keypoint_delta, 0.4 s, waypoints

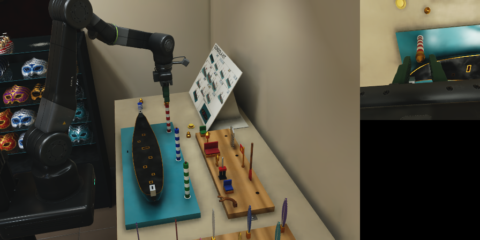R -87 616 1275, 0 100 0, 17 0 -99, 33. Base. Camera 805, -2 50 87, 100 5 0

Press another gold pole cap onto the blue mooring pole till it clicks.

R475481549500501505502501496
